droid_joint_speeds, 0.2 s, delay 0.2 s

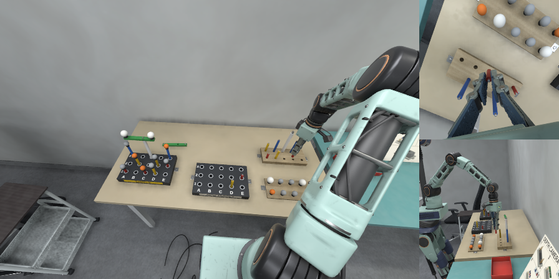R joints 35 45 11 89 -11 47 -64, 523 -256 131, 0 0 -100, -70 71 0, 10. Torso joints 422. Base. Camera -1 140 758, 67 5 -74, 7 -100 0

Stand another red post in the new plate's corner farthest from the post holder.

[-0.32, -0.29, 0.00, 0.60, 0.00, -0.31, 0.39, 1.00, 0.000, 0.000, 0.000, 0.00]
